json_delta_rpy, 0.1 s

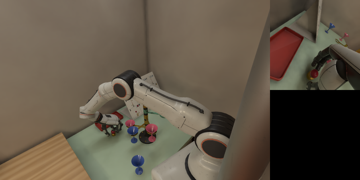R 681 174 33, 0 0 -100, 3 -100 0, 51, tips 22 29 176, 34 104 178, 9 98 178, -14 58 90, -30 56 81. Base. Camera -106 367 790, 78 -41 -48, -51 -86 -9

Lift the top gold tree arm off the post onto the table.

{"arm": {"position": {"x": -2.1, "y": -1.4, "z": 22.3}, "rotation": {"roll": 0.1, "pitch": -0.1, "yaw": -0.9}, "grip": 0.27, "thumb": {"thumb_x": 0.0, "thumb_y": 4.9, "thumb_z": -1.0}, "index": {"index_x": -1.0, "index_y": -2.5, "index_z": 0.0}, "middle": {"middle_x": 0.0, "middle_y": -2.0, "middle_z": -1.0}, "ring": {"ring_x": 0.0, "ring_y": -0.1, "ring_z": -3.9}, "little": {"little_x": 0.4, "little_y": 0.8, "little_z": -4.7}}}
